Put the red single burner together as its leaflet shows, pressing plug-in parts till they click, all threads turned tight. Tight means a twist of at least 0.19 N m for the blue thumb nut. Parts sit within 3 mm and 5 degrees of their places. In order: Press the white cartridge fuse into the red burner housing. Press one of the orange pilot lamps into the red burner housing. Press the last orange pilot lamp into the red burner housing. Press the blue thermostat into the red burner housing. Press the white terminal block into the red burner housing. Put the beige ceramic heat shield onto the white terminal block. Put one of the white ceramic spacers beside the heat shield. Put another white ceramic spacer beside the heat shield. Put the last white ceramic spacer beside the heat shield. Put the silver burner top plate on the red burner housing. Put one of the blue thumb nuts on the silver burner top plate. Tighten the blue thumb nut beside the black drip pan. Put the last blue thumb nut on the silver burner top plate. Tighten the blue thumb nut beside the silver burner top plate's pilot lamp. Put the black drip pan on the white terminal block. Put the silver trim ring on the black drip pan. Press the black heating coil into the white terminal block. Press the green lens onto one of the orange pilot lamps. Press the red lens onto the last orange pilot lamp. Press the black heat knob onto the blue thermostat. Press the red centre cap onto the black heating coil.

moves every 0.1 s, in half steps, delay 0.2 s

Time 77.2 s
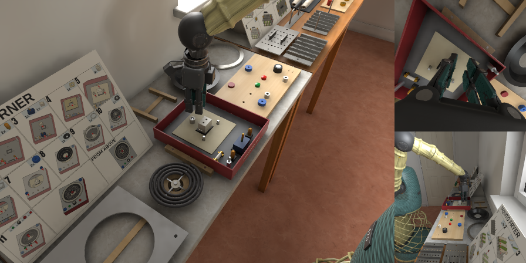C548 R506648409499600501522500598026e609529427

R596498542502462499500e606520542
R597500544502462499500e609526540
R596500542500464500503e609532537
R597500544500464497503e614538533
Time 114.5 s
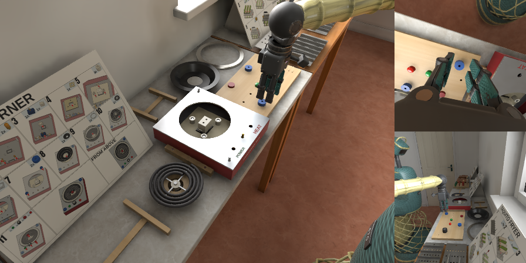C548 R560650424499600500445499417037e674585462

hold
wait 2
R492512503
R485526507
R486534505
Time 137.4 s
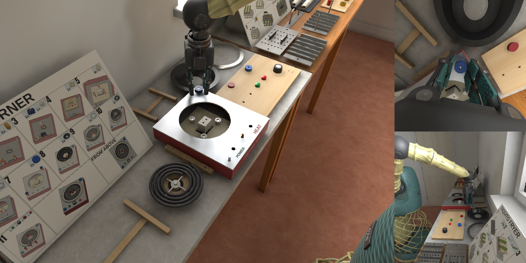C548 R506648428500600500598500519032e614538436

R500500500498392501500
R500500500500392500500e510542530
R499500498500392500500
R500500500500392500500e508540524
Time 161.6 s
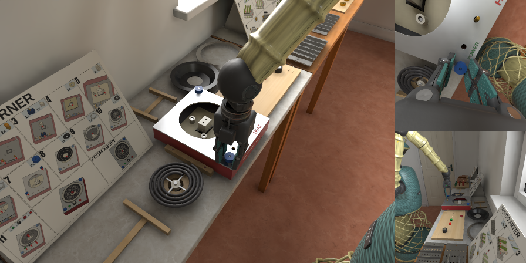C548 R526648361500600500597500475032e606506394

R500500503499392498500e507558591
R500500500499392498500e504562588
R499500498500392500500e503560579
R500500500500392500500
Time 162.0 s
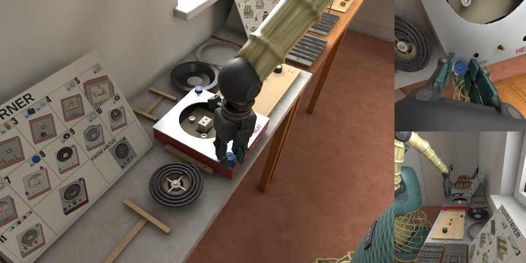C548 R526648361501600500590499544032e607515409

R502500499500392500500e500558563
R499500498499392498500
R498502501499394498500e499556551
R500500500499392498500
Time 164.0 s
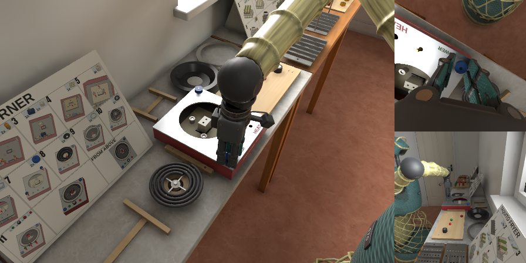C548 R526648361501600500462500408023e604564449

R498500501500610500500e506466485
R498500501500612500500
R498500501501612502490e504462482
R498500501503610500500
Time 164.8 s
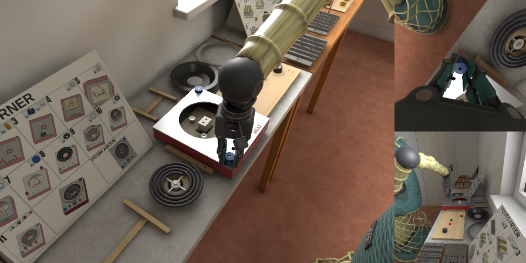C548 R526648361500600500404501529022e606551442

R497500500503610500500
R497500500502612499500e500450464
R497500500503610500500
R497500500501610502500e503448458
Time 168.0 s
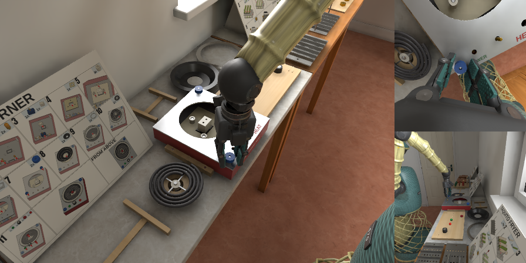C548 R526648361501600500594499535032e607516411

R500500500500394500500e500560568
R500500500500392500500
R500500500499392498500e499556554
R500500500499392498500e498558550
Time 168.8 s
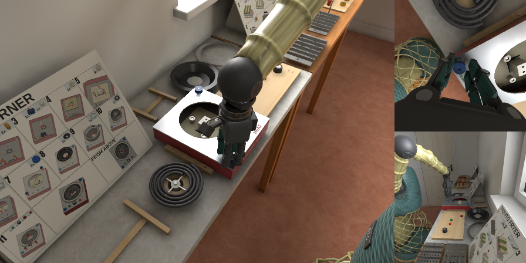C548 R526648361500600500471500596032e607538433

R500502500500392500500e496546531
R500500500500392500500
R500500500499392498500e497544525
R499500498499392498500e495544524
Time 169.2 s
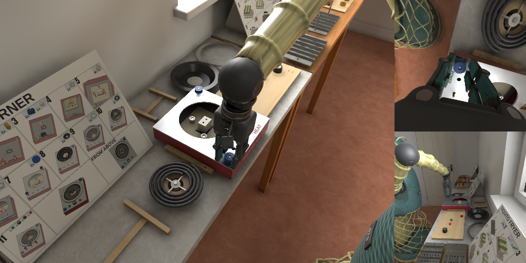C548 R526648361500600500411500545032e606548440

R500500500500392500500
R500500500500392500500e497538520
R500500497500392500500
R500502500499392498500e495538516
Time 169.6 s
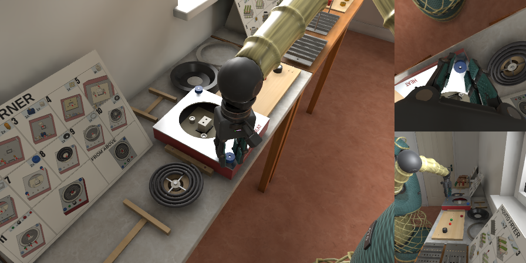C548 R526648361500600500406500467032e605556445

R500500500499392498500
R500500500500406500483e497532515
R500500500500480500500
R499500498500562500500e504482495
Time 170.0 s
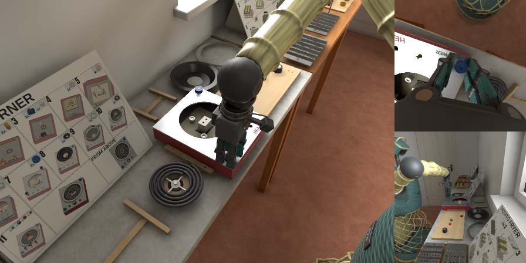C548 R526648361501600500457500410032e605564448

R500500500501602502500
R500500500501610502500e505464484
R500500500500610500500e503468485
R499500498500610500490e502466483
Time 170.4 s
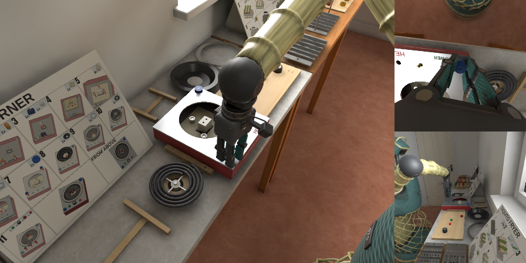C548 R526648361500600500424500435022e605562448

R499500498502610499500
R497500500502608499500e502458476
R497500500503608500500e503460478
R497500500501610502500
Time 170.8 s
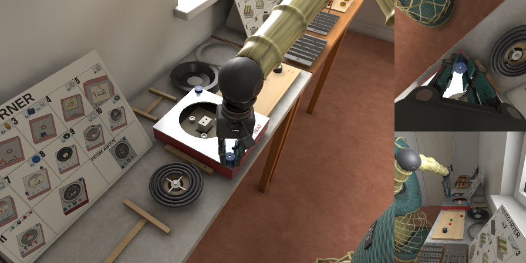C548 R526648361501600500401501510022e606554444

R497500500501608502500e504454472
R497500500503608500500e500456470
R497500500503608500500
R497500500501608502500e502448460
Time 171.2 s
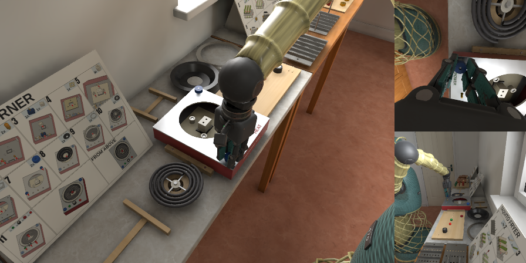C548 R526648361500600500439501579022e607545439

R497500500501608502500e501450459
R497500500503608500500e500448454
R497500500503610500500
R497500500503608500500e499442443
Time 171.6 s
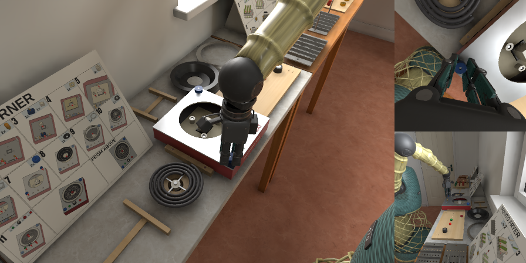C548 R526648361501600500524500597022e607532429

R497500500503608500500
R497500500503608500500e496440430
R498500497503610500500
R498500497502608499500e493442419
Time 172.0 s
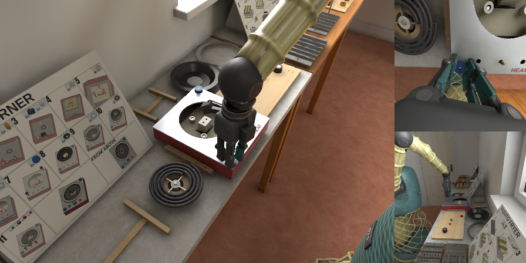C548 R526648361500600500587500549022e607520416

R498500497502608499500
R498500497502610499500e490446409
R498500497502608499500
R498500497502608499500e489454400
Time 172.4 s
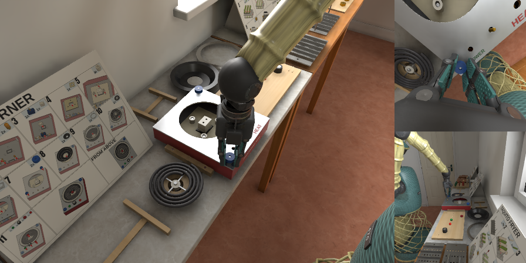C548 R526648361500600499598500481022e606511403

R498500497502608499500e486460397
R498500497503602500500e486466403
R498500497503564500500
hold
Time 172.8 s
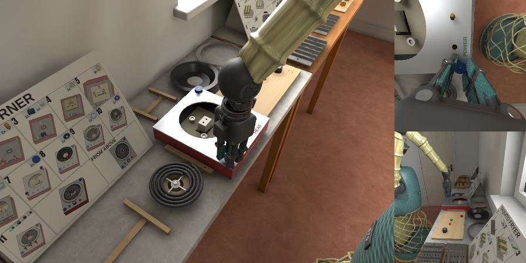C548 R526648362500600500547499412022e604500379

hold
hold
R500500500500500500500
hold
hold
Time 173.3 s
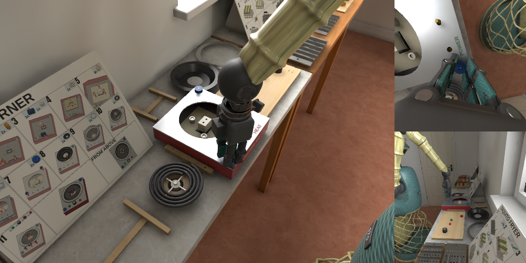C548 R526648362500600500538500407022e603499376

hold
R499500498500454500510e503512540
R498500497500408500500e509528581
R499500498498390501500e510538598
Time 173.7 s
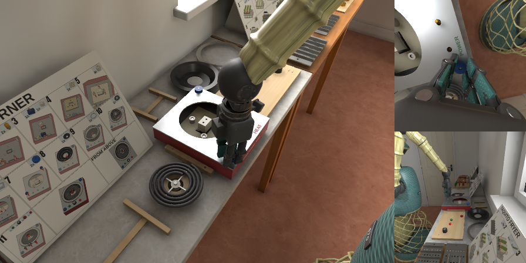C548 R526648362501600500540500409022e603499376

R500500500500392500500e511544600
R500500497500392500500
R499500498500392500500e506554594
R500500500500392500500
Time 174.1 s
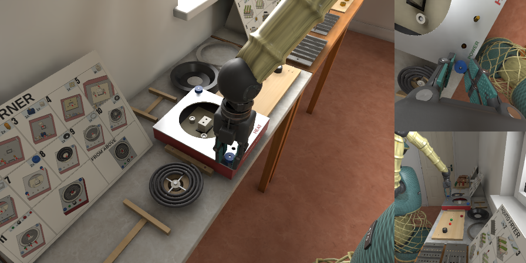C548 R526648361500600501594500465032e605506394

R501500502499392498500e503558583
R500500500499392498500
R498502501498392501500e502560572
R500502500498392501500e500560566
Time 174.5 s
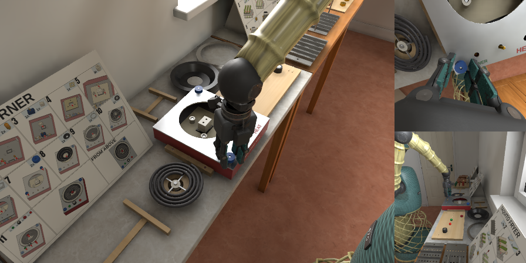C548 R526648361501600500590499544032e607518413

R500500500499392498500e500560558
R500500500500392500500e498556550
R499500498500392500500e498554547
R500500500500392500500
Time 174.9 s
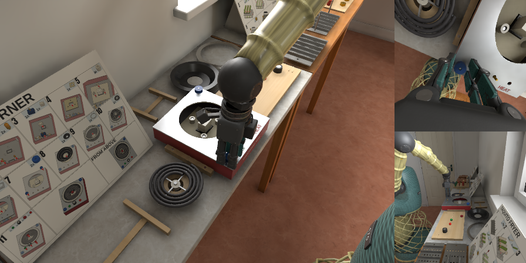C548 R526648361500600500531500595032e607530427

R500500500500392500500e496550538
R502500499499392498500
R500502500499392498500e496548531
R499500498500392500500e496548528
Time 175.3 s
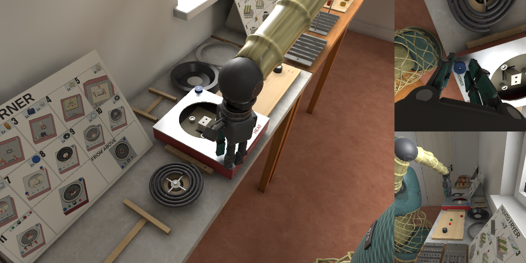C548 R526648361500600500444500583032e606544438

R500500500500392500500
R500500500500392500500e495540524
R499500498500392500500
R500502500499392498500e496542521
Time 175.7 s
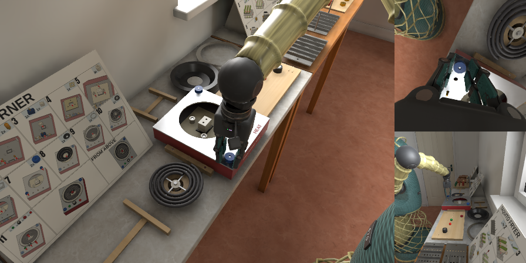C548 R526648361500600500404500527032e606551442

R500500500499392498500
R500500500500390500500e496538518
R499500498500392500500
R502502499500394500500e497536515
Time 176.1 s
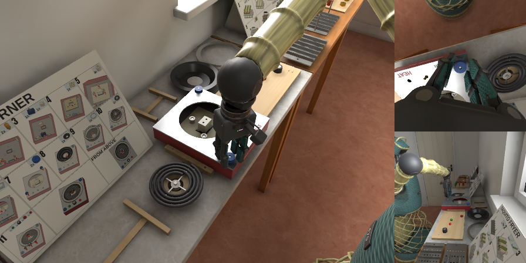C548 R526648361501600500414501449032e605559446

R500500500498404501483
R500500500500472500500e499512506
R499498498500554500500
R499500498500598500500e503470488
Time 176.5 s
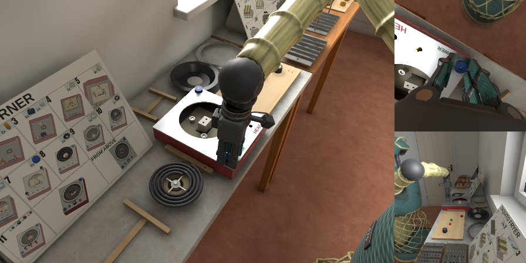C548 R526648361500600500467500406028e604566449

R499500498500608500500e503468488
R499500498500610500500
R499500498500612500490e504462482
R499500498501612502500e503464480
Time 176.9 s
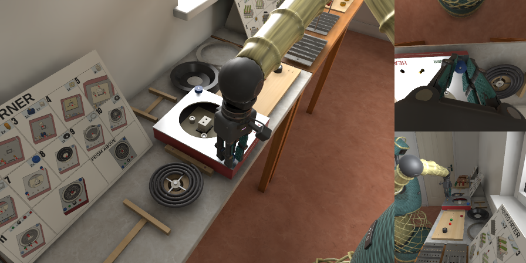C548 R526648361500600500415500447022e605562448

R496500498501610502500
R496500498500610500500e502460476
R496500498500610500500e502462476
R496498498501610502500e502458473
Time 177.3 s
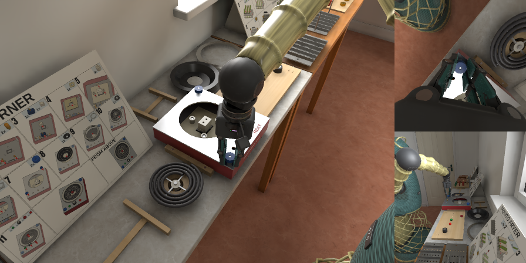C548 R526648361500600500406500535022e606551443

R496498498503610500500
R496498498503612500500e500452467
R496498498501610502500
R496498498501610502500e502448460
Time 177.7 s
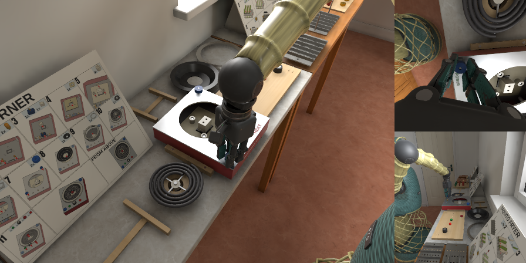C548 R526649361501600500461500592022e606542437

R496498498501610502500
R496498498501610502500e501444452
R496498498503610500500e500444447
R498498497503610500500e498442441
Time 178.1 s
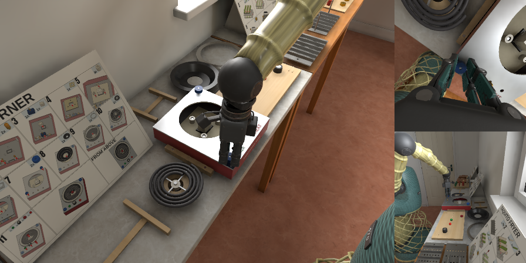C548 R526649361501600500530500595022e607534430

R498498497503610500500
R498500497503610500500e497438427
R498500497503610500500
R498500497502610499500e494442416
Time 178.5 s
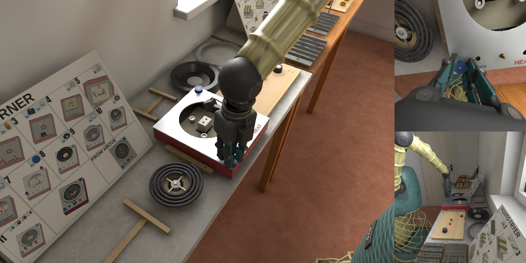C548 R526649361500600500589500545022e607522419

R498500497502610499500e493444412
R498500497502610499500e491446406
R498500497502610499500e489450400
R498500494503610500500e486454397
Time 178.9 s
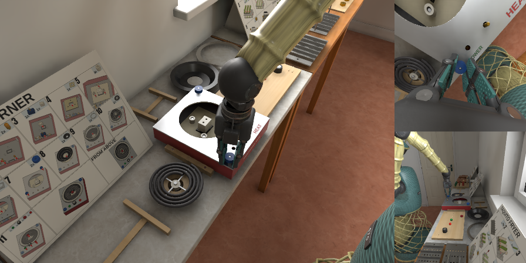C548 R526648362500600500594499466022e606511402

R498500494503608500500
R496500495501574502500
R496500495500532500500
R498500497500506500500
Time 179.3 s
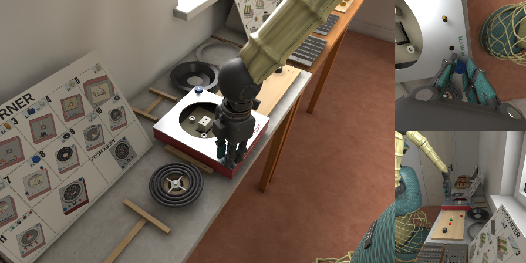C548 R526648362500600500544500410022e604501382

hold
R499500498500500500500
hold
hold
hold
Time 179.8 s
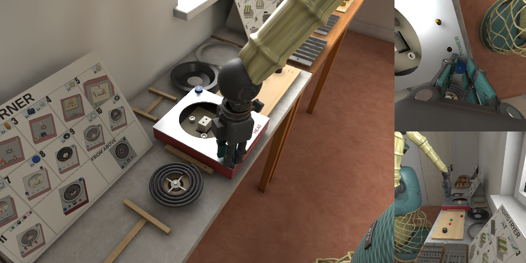C548 R526648362501600500538500407022e603500378

R499500498500492500510
R498500497500456500500
R499500496500416500500e509526577
R500500500500396500500
R500500503498390501500e512546601
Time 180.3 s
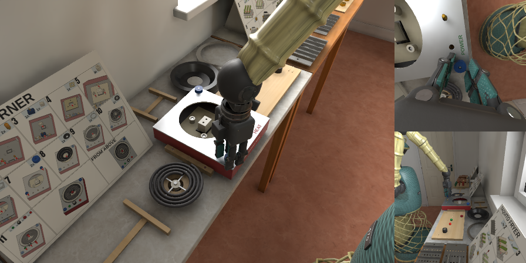C548 R526648361501600500565500424032e604502385

R500498500498390501500e511552603
R500500500500392500500e508556595
R501500502500394500500
R500500500499392498500e503560579
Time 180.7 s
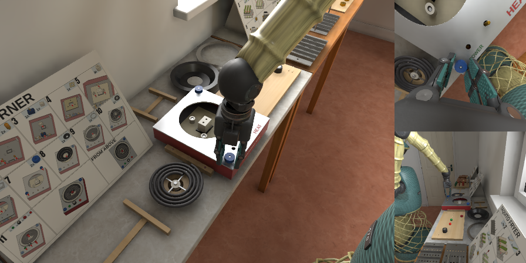C548 R526648361500600500599500485032e606510401

R499500498499392498500e501562577
R498502501500392500500
R500500500500392500500e499556561
R500498497500392500500
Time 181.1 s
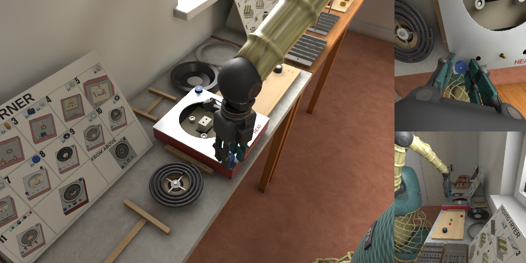C548 R526649361500600500573500569032e607525421

R500502500499392498500e497556552
R500502500499392498500
R500500500500392500500e499554541
R500498500500392500500
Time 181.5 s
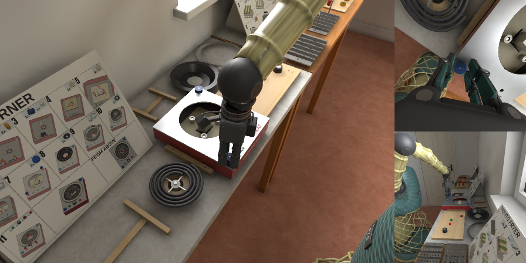C548 R526648361501600500511500599032e607534430

R500500500499392498500e497550535
R499500498499392498500
R500502500500392500500e496546528
R500500500500392500500
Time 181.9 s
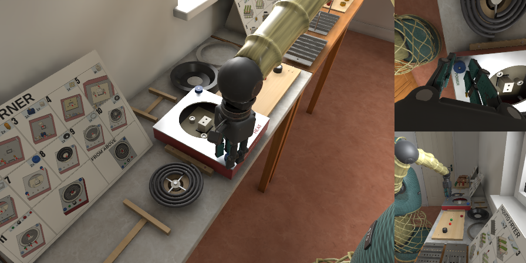C548 R526648361501600500436500577032e606545438

R502500499499392498500e497544525
R499500498500392500500
R500502500498392501500e500540523
R500500500499390498500e496540521
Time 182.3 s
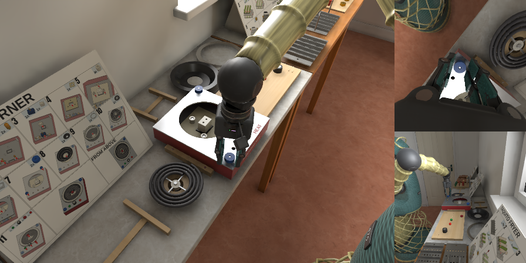C548 R526648361501600500400501507032e605554444

R500500500499392498500
R499500498500392500500e497534515
R502500499500394500500
R500500500500406500483e497530512
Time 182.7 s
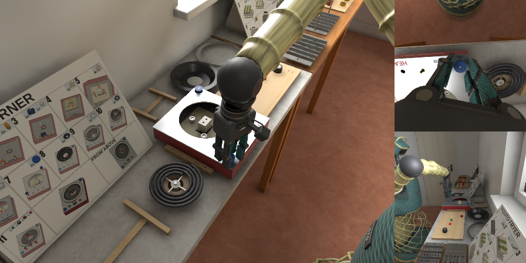C548 R526648361501600500426500433032e605562448

R499500498500474500500
R499502498500552500500e502486496
R500502500500596500500
R499502498500608500500e503470488
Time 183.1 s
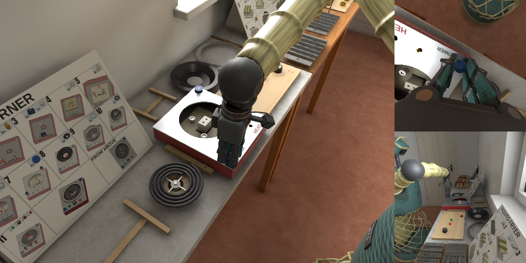C548 R526648361500600500457500410022e604567450

R499500498501610502500
R499500498501610502490e501466482
R497500500500610500500
R497500500500610500500e503462480
